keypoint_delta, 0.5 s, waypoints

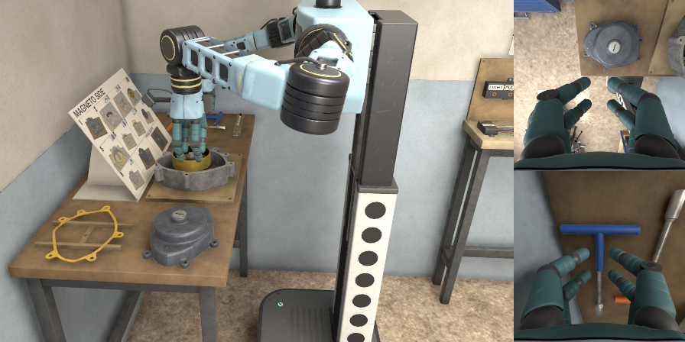R -198 636 1707, 1 100 4, -12 4 -99, 26, tips 19 -21 131, 19 21 131, -19 21 131, -19 -21 131. L -136 413 855, 0 100 0, 6 0 100, 23, tips 19 19 131, 19 -20 131, -19 -20 131, -19 20 131. Base. Camera 1520, 0 47 88, 100 0 0

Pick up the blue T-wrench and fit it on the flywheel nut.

R500526499499500496500500505i500500500m500500500r500500500 L500500500500500495501500504i500500500m500500499r500501500
